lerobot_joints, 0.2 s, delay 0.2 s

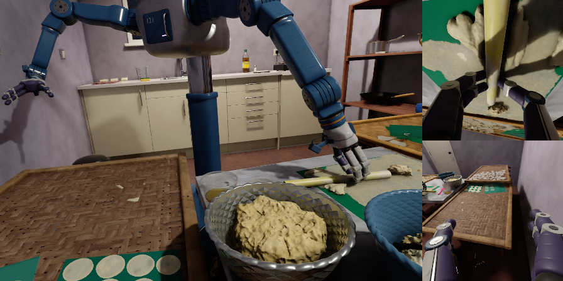R joints 113 44 82 64 -61 -58, 598 -317 248, 50 79 -37, 84 -54 -3, 126, tips 0 -75 146, 12 74 147, -12 74 147. L joints 77 57 48 -22 -22 6, 289 783 23, -15 38 -91, -76 -63 -13, 15, tips 0 16 145, 12 -17 146, -12 -15 146. Torso joints 788. Camera 989 829 321, -78 -56 -29, -57 82 -6
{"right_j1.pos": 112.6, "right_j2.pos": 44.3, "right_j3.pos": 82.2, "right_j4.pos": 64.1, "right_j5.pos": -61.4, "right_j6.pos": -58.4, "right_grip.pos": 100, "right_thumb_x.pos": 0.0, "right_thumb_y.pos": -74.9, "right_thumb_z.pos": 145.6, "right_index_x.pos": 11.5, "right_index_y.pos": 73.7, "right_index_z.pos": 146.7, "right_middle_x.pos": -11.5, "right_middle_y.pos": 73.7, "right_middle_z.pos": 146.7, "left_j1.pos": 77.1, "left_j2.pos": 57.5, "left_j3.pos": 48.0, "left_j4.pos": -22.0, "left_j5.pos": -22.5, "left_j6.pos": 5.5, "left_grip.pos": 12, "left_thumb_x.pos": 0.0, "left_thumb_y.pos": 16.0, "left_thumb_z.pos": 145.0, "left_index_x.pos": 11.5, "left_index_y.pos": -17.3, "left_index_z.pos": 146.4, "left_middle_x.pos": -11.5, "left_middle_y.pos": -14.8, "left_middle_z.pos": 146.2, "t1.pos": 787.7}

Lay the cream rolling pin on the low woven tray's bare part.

{"right_j1.pos": 112.6, "right_j2.pos": 44.3, "right_j3.pos": 82.2, "right_j4.pos": 64.1, "right_j5.pos": -61.4, "right_j6.pos": -58.5, "right_grip.pos": 100, "right_thumb_x.pos": 0.0, "right_thumb_y.pos": -74.9, "right_thumb_z.pos": 145.6, "right_index_x.pos": 11.5, "right_index_y.pos": 73.6, "right_index_z.pos": 146.8, "right_middle_x.pos": -11.5, "right_middle_y.pos": 73.6, "right_middle_z.pos": 146.8, "left_j1.pos": 81.1, "left_j2.pos": 59.0, "left_j3.pos": 51.0, "left_j4.pos": -29.5, "left_j5.pos": -22.2, "left_j6.pos": 9.6, "left_grip.pos": 0, "left_thumb_x.pos": 0.0, "left_thumb_y.pos": -2.3, "left_thumb_z.pos": 137.0, "left_index_x.pos": 11.5, "left_index_y.pos": -1.2, "left_index_z.pos": 140.4, "left_middle_x.pos": -11.5, "left_middle_y.pos": -1.1, "left_middle_z.pos": 140.7, "t1.pos": 787.8}
